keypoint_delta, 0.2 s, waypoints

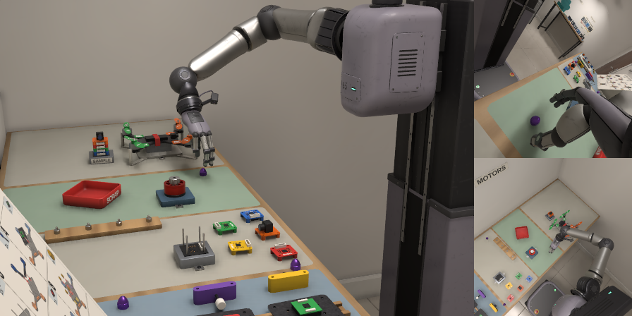R -88 476 1474, 0 100 0, 39 0 -92, 64, tips 12 1 104, 20 78 105, 5 78 105, -8 34 56. Base. Camera 523, 0 31 95, 100 1 0

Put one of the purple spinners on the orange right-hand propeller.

R500515500509500478491500522t500513500i500487500m500487500r500500500 B500500500
